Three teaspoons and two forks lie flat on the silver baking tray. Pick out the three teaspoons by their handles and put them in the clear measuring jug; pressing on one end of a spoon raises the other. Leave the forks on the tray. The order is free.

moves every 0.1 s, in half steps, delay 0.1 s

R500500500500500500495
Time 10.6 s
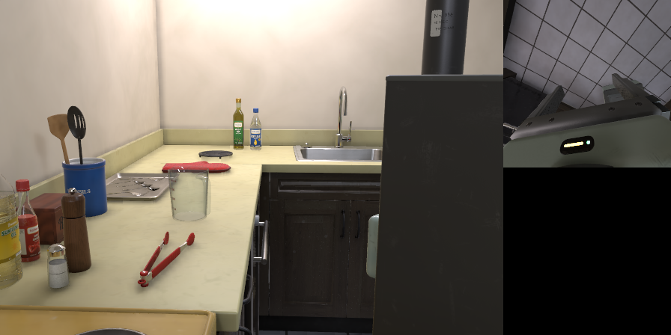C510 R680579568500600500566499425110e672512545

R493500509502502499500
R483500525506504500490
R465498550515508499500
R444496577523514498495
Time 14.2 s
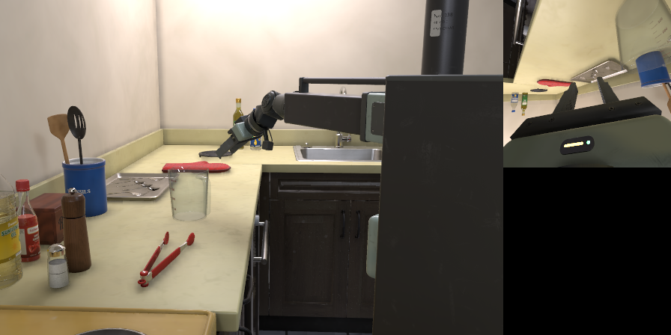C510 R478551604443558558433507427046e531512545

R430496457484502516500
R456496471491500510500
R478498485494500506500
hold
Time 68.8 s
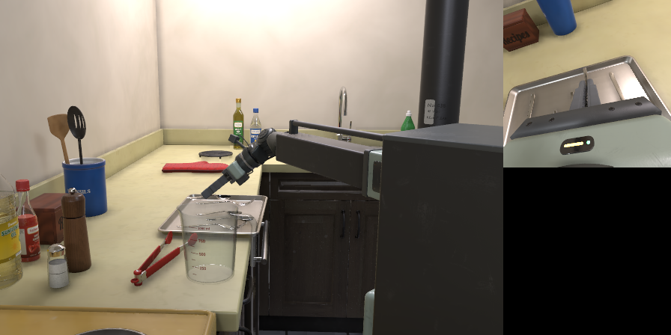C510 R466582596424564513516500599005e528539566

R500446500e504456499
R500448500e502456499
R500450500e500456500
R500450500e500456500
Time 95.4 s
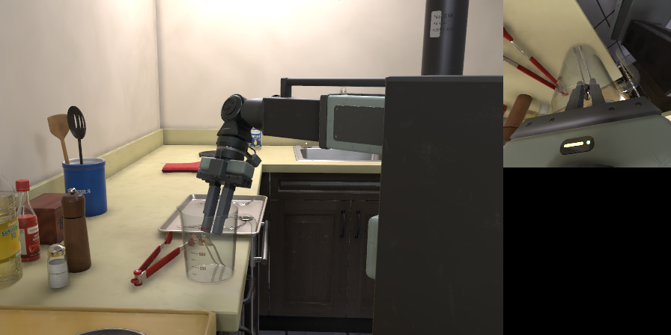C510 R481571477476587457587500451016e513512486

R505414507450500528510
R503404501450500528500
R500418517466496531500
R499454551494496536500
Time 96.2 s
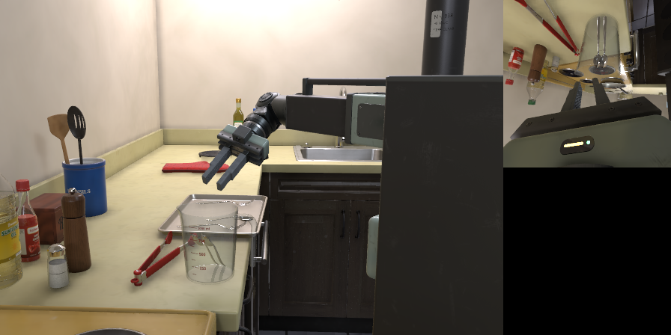C510 R480549491447555435585533459026e529512514

R487500547537488538500
R487500547539488537500
R487500549540488537500
R491500552542488534500
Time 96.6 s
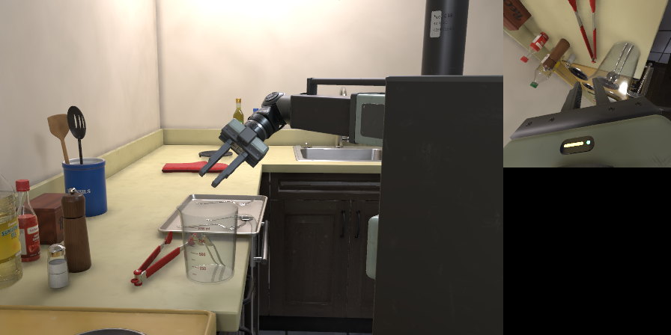C510 R476549503436555447571568485026e533512518

R495500557543488532500
R498500560545488531500
R501500563546488528500
R504502566547488526500
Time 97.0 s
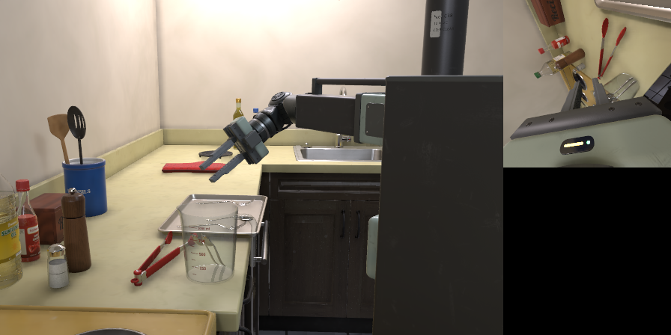C510 R476549516428555458554583516026e537512523

R507502568548490523500
R509500567550490523500
R510500566552490520500
R513500567551490518500
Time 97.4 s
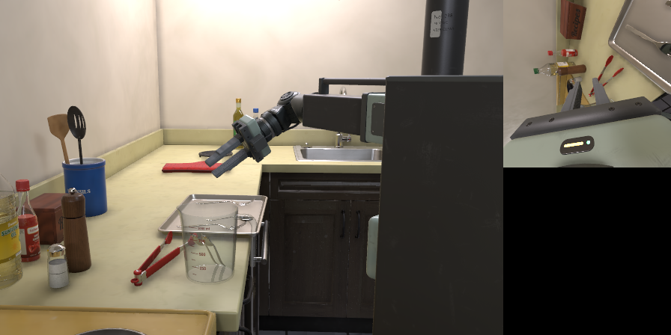C510 R477549529422555470539580547026e540512527

R516500569552488516500
R518500570553488513500
R520500569553490511500
R522500569554490509500
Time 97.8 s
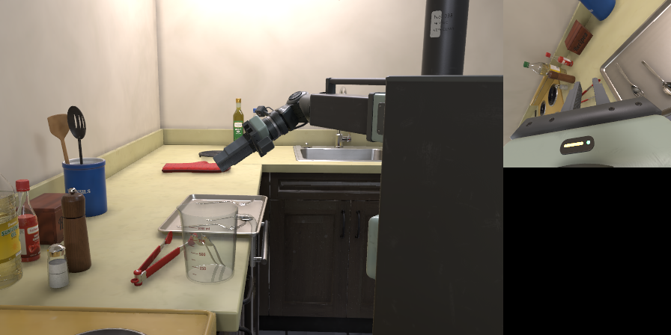C510 R480549544418555485525559577026e545512532

R526502569554490504500
R528502569554490502500
R527500565551490501500
R527500558546490499500
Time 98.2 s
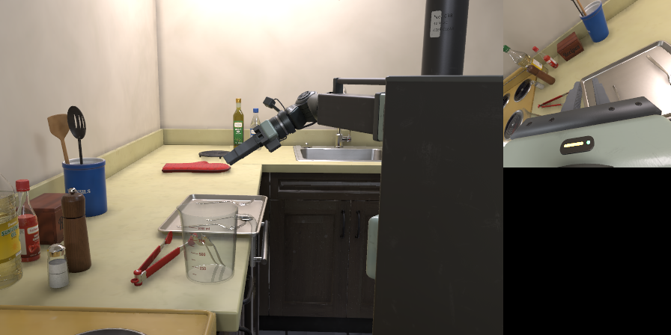C510 R486549559417555500516524596026e551512536

R522500545535494498500
R514498529523496498500
R507498514513498500500
R505500507506500500500
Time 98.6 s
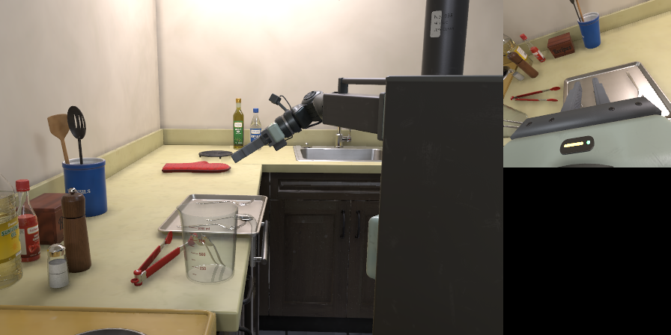C510 R490549568417555508511501599026e555512539

hold
hold
hold
R497502499
R499512498e500514500
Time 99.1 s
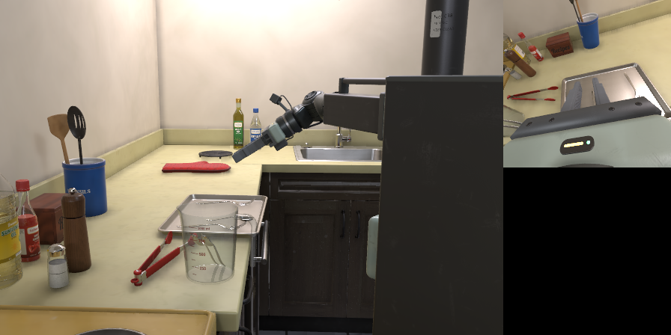C510 R490549568417555509511500599026e555512539

R500526500e500526500
R500540500e498538501
R500550500e496544501
R500558500e494546502
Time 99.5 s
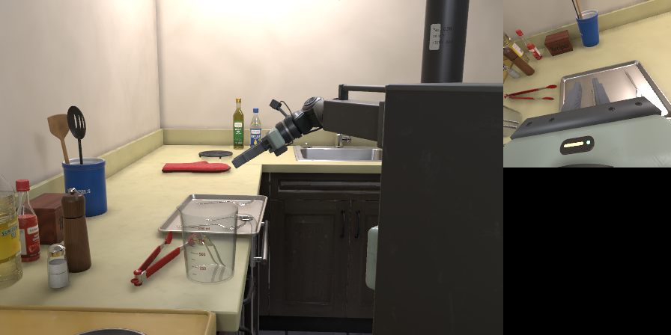C510 R490556568417555509511500599026e555520539

R500556500e496544501
R500550500e498544501
R500550500e500544500
R501550502e498544501
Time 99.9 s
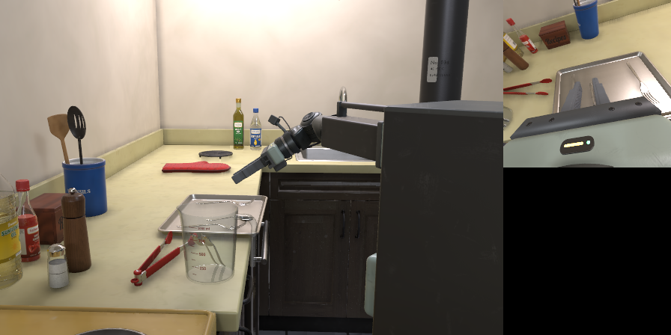C510 R490565568418556509511500599026e554528539

R500548500e500544500
R502550499e500544500
R502550499e500544500
R500548500e500544500
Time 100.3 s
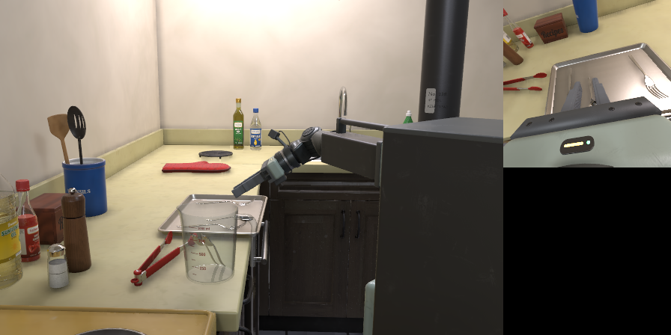C510 R490577568418556509511500599026e555540539

R500544500e500544500
R500536500e504544501
R500524500e504530501
hold
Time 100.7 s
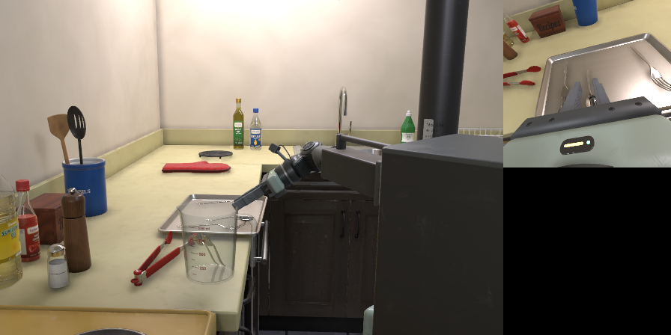C510 R490585568417555509511500599026e555548539

hold
R492500501499500498500
R484506502499500496500
R474512505500500494500
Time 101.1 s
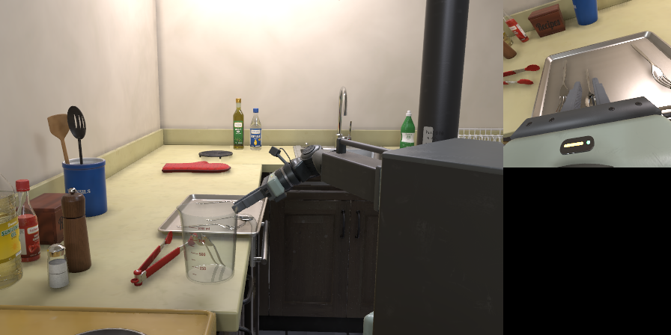C510 R490586568417555509511500599026e554549539

R470516504499500492500
R473520503499500490500
R482520502498500488500
R490518501499500490500
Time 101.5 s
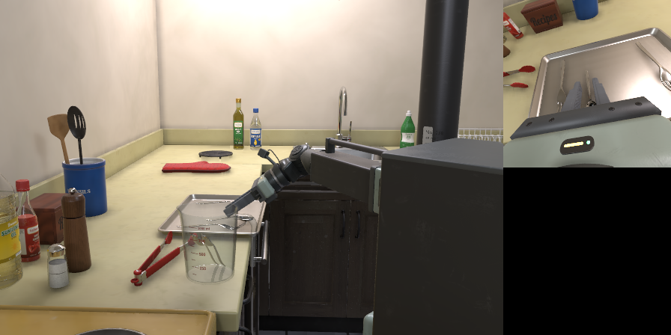C510 R483590569421561508511500599026e546549541

R496512499500500494500
R500506500501500496500
hold
hold
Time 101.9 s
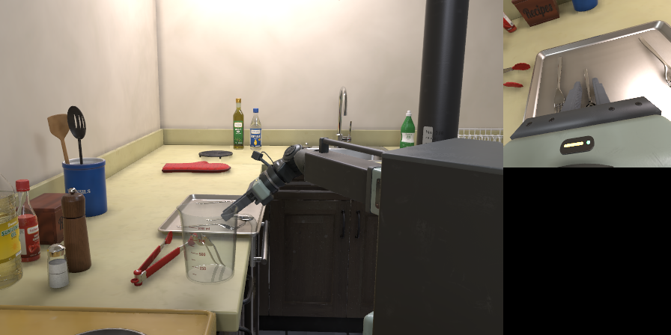C510 R483592569424564508511500599026e544549541

R500500500500500500474
hold
hold
hold
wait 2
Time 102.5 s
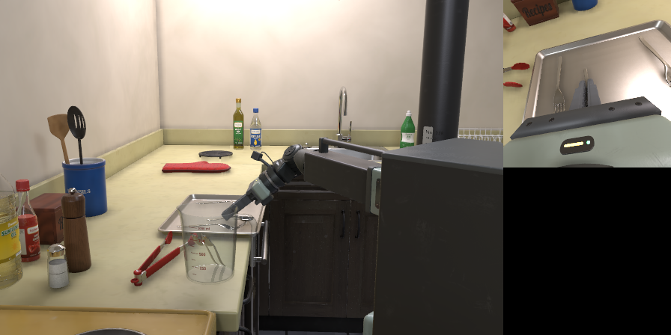C510 R483592569424564508511500599005e544549541

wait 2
R502498499
R502492499e499492498
R500482500e499482498
R499474498e497474499
R500466500e499466498
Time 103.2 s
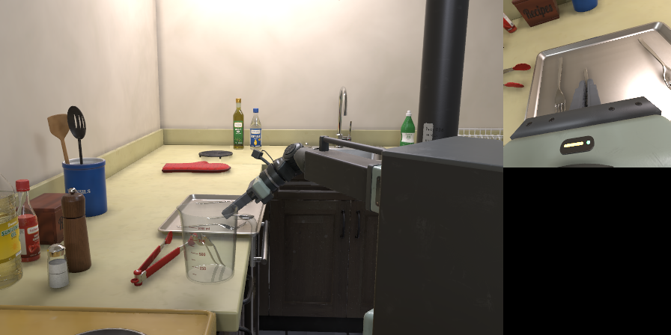C510 R483590569424564508511500599005e544547541

R500458500e500460500
R500450500e502456499
R500444500e506456498
R500444500e506456498
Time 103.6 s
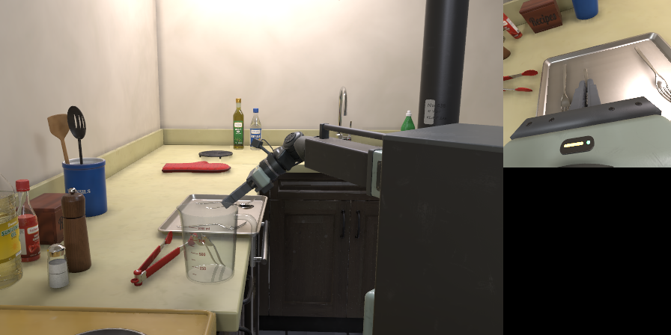C510 R483582569424564508511500599005e544539541

R500446500e504456499
R500448500e502456499
R500450500e502456499
R500452500e500456500
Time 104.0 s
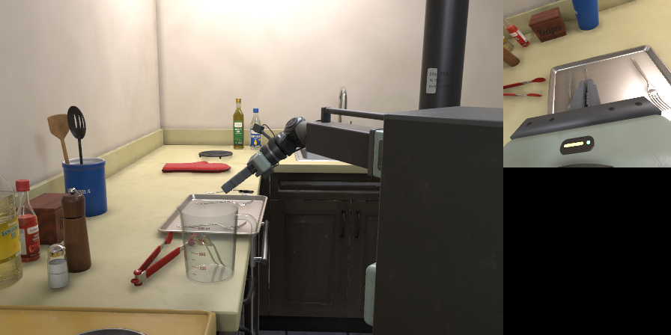C510 R483570569423563508511500599005e545526541

R500452500e500456500
R500450500e500456500
R500450500e502456499
R500450500e502456499
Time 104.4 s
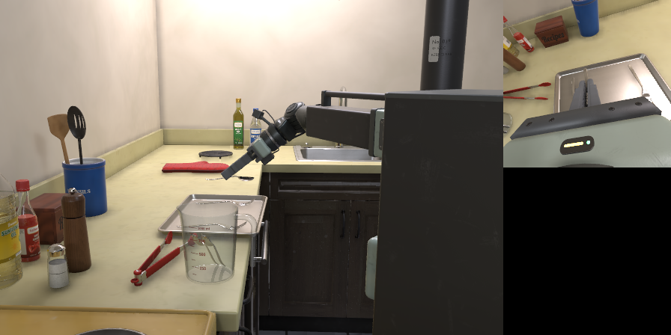C510 R483561569423563508511500599005e545519541

R500450500e502456499
R500450500e501456497
R500450500e501456497
R500448500e502456499
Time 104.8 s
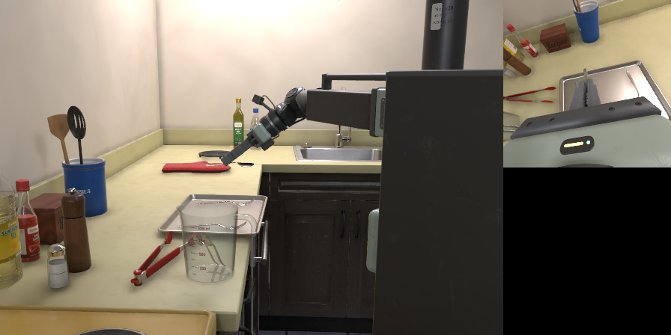C510 R483551569423563508511500599005e545509541

R500448500e501456497
R500452500e499456498
R500452500e499456498
R500450500e501456497
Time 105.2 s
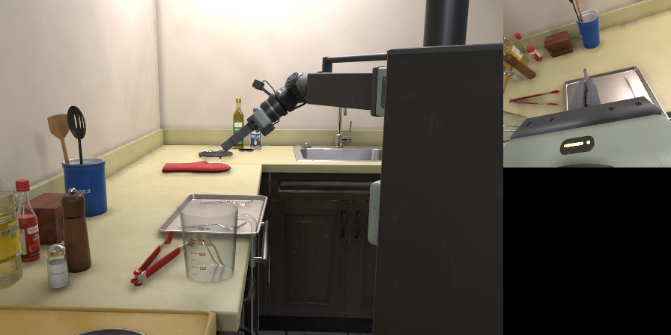C510 R483540569423563508511500599005e545496541

R500448500e502456499
R500450500e502456499
R500450500e501456497
R500452500e501456497
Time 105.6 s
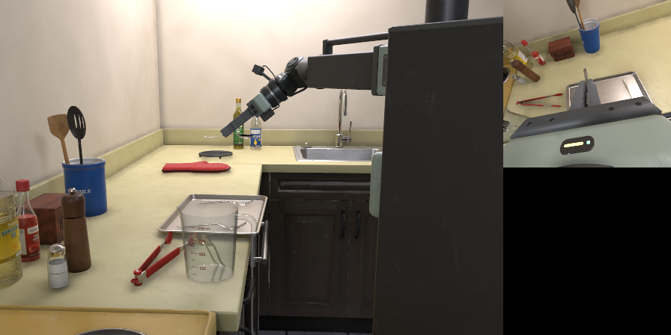C510 R483530569423563508511500599005e545486541

R500456500e499456498
R499462498e496456499
R499472498e497468499
R502484499e500482500
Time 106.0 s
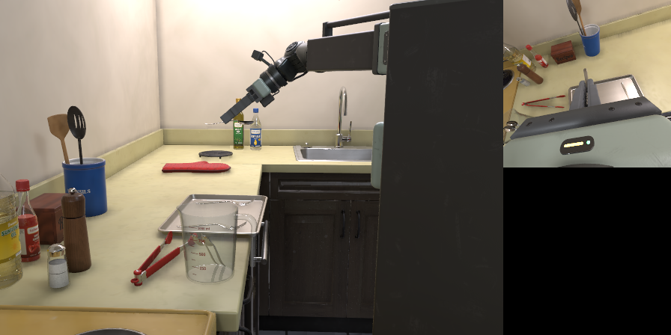C510 R482521569424564508511500599005e544477541

R503494501e500494500
hold
hold
R495504485491504499500
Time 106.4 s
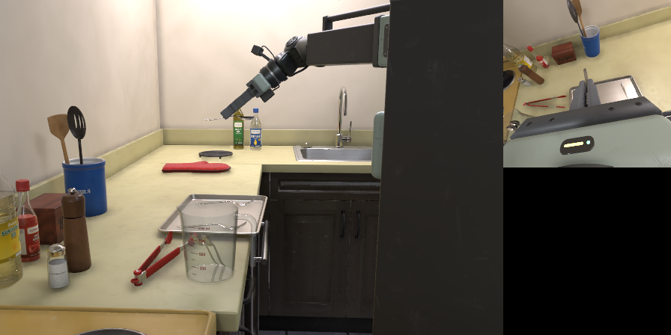C510 R483520569424564508511500599005e544477541

R489508468482506498500
R482514443468512494500
R477520421456518490500
R474524407450522486500
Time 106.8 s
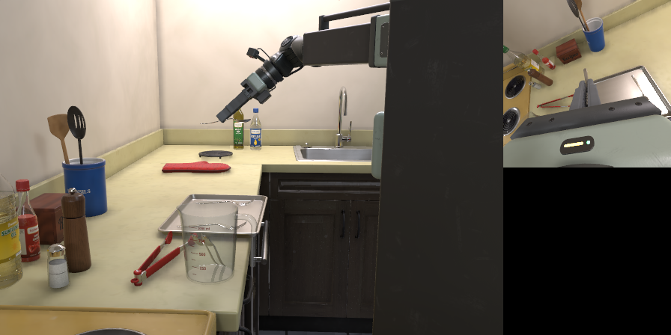C510 R479523558427568501521521596005e539477535

R477526404449524482500
R483524404448526480500
R489524407450528477500
R491524408453530474500
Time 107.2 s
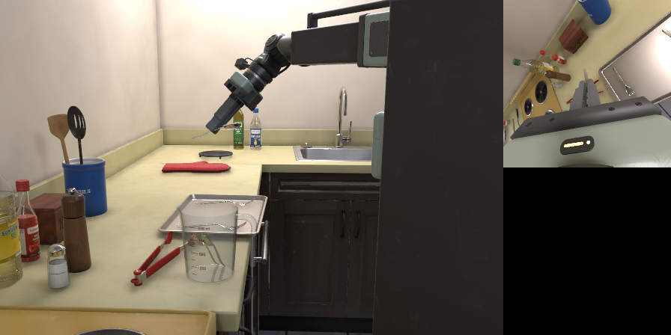C510 R475528537437576487544549576005e531477524

R492522410456530471500
R497522412460532470500
R502520415463536468500
R504520416467538467500
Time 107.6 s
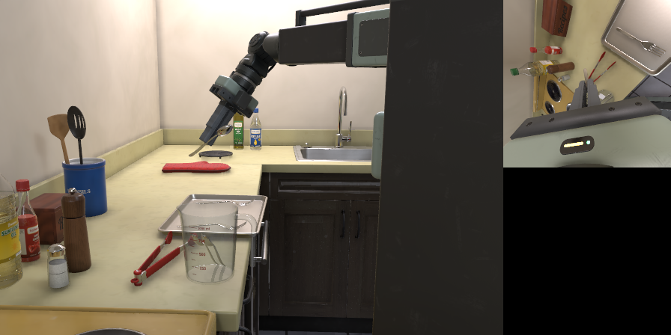C510 R474533518450584478571554545005e523477513

R506520420468540464500
R508518425473542465500
R511518428477542464500
R512516430481544464500
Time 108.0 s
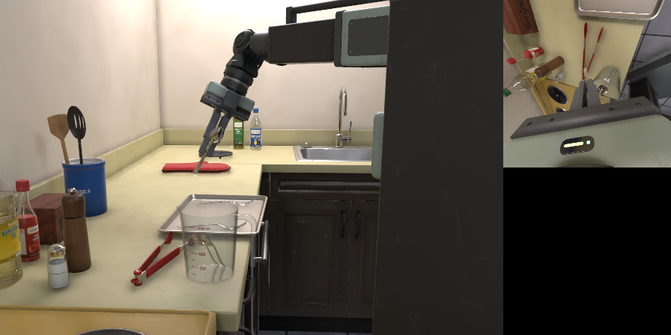C510 R476537501465590473592538509005e516477500

R513516434486546465500
R514514438488548466500
R514512444491548467500
R513510451496546470500
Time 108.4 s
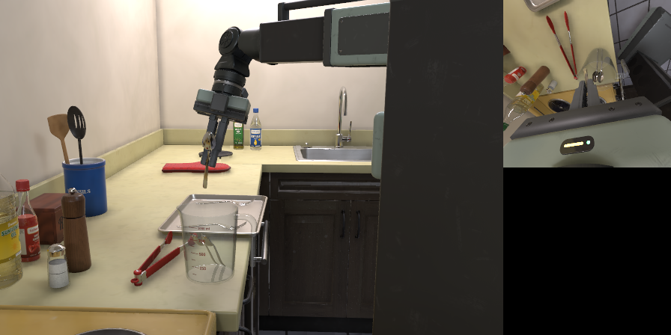C510 R479540489478594475596516477005e512477490

R510508461500540475500
R508506474500528483500
R505504485499516492500
R502502493499508496500
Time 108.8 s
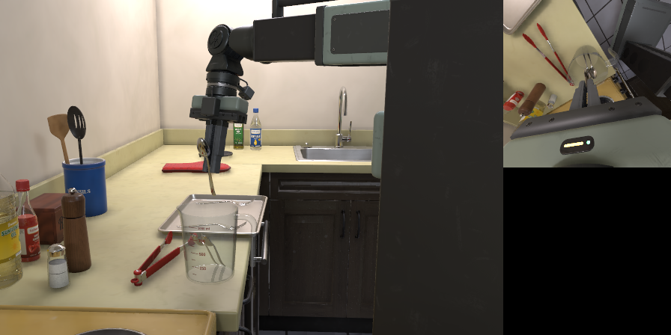C510 R481542481488597479588501453005e508476480

hold
hold
hold
R500502500
R500512500e501512497
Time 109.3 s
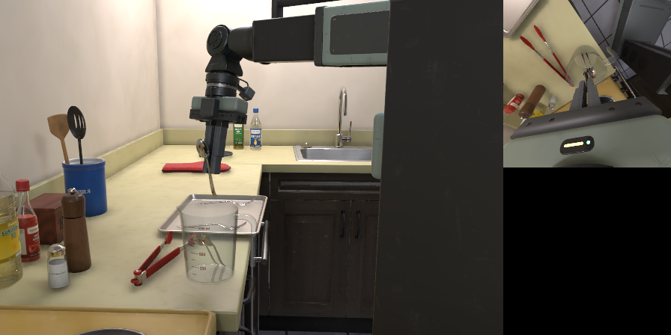C510 R481542481488597479587500451005e508477479

R500526500e501526497
R500540500e501538497
R500550500e501544496
R500558500e497546492
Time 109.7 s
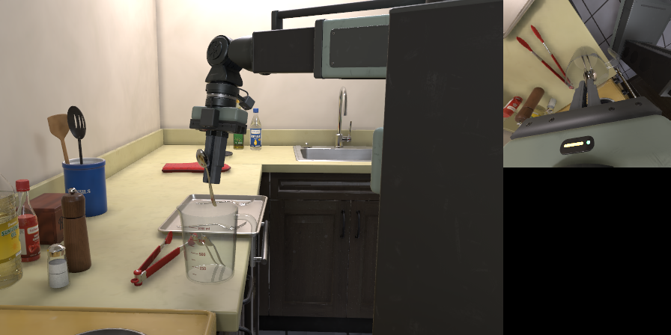C510 R481548481488597479587500451005e508482479

R500558500e498544494
R500554500e501544497
R501554502e502544499
R503556501e502544499
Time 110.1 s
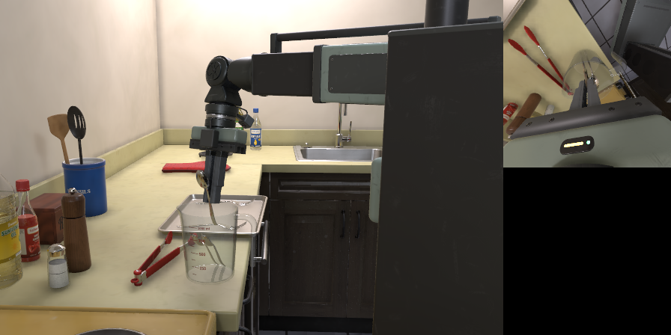C510 R481558481489597480587500451005e507492478

R502556499e501544497
R500556500e501544497
R500554500e500544500
R500552500e502544499
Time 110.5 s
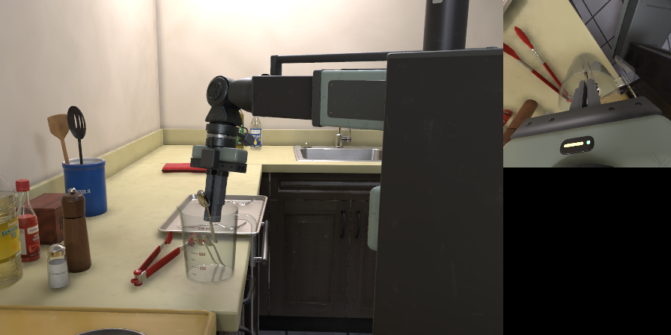C510 R481569481489597480587500451005e507502478

R500546500e503544503
R500532500e503534503
R500514500e503516501
hold
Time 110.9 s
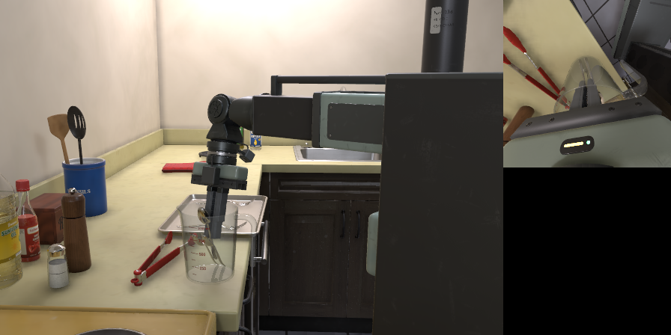C510 R481577481488597479587500451005e508511479

R500498500
hold
hold
R500500500500500500511
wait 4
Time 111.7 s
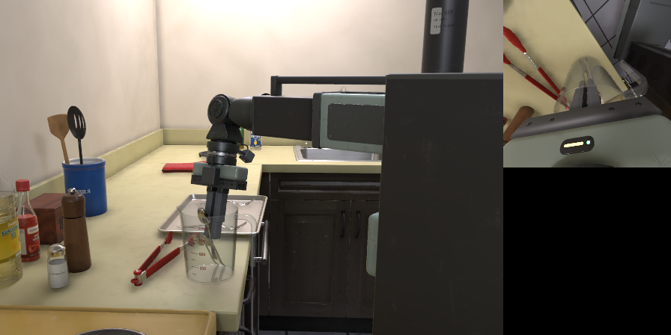C510 R481576481488597479587500451015e508511479

hold
R499496496497500503500
R497490491488500508500
R493478487475500513500
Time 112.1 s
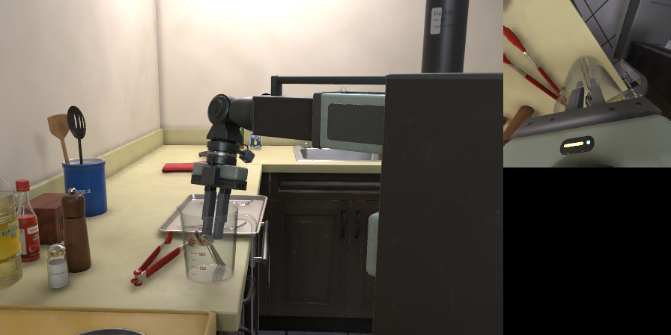C510 R481576480487597478587500451016e508511479

R492464490462500520500
R494448500458504525500
R492436513457508528500
R490426518457510530510
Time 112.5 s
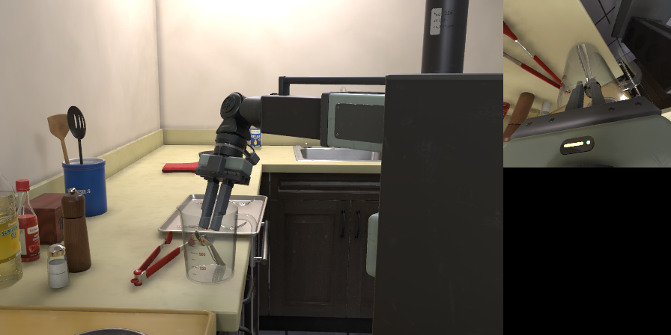C510 R479567479472584453586500449016e516511495

R487420517461508533500
R482422515474502541500
R472434516495492553500
R466452523516484558500
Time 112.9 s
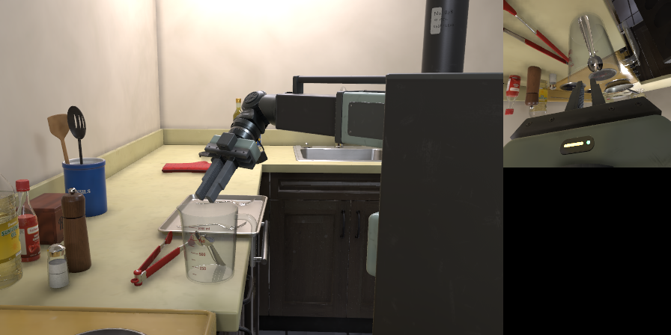C510 R475552483451560437583512446027e524511506

R466474529532476556500
R465490533542470553500
R465496538547468549500
R465498540548468547500
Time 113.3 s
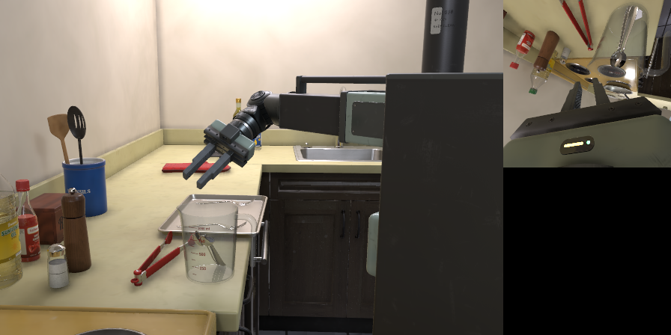C510 R469547488441553440579551467026e524511509

R466500537547466545500
R468500535547464543500
R470500530547462543500
R476500523547460543500
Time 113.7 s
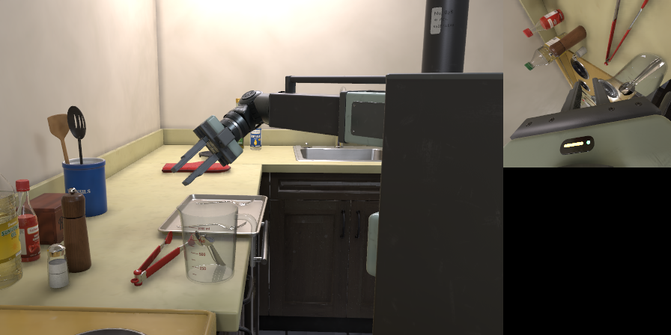C510 R461547497438553442556582515026e517511517

R482502515544456542500
R486504507543454538500
R487506500540452537500
R490506497539450537500
